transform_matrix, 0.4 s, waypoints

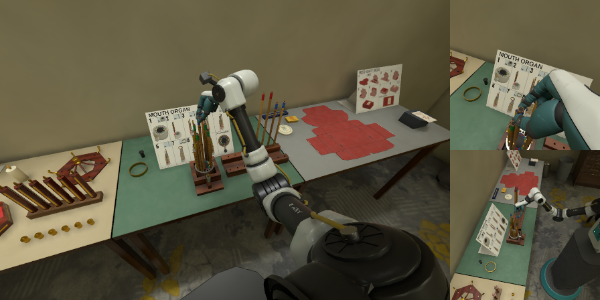R 587 -264 380, 15 48 -87, 98 -20 6, 1, tips 16 35 124, 17 56 126, 7 45 63, -10 43 56, -22 42 51. Base. Head -32 44. Camera 62 -48 762, 61 -38 -70, -53 -85 0
matrix: 0.146 0.978 0.150 0.587 0.856 -0.201 0.476 -0.264 0.496 0.058 -0.866 0.380; gripper: 0.001; thumb: 0.016 0.035 0.124; index: 0.017 0.056 0.126; middle: 0.007 0.045 0.063; ring: -0.010 0.043 0.056; little: -0.022 0.042 0.051
base: 0.000 0.000 0.000
head: -0.558 0.770

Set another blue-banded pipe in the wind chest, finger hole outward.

matrix: 0.151 0.976 0.159 0.585 0.856 -0.209 0.472 -0.264 0.494 0.065 -0.867 0.361; gripper: 0.000; thumb: 0.017 0.043 0.122; index: 0.018 0.046 0.122; middle: 0.007 0.045 0.062; ring: -0.010 0.044 0.055
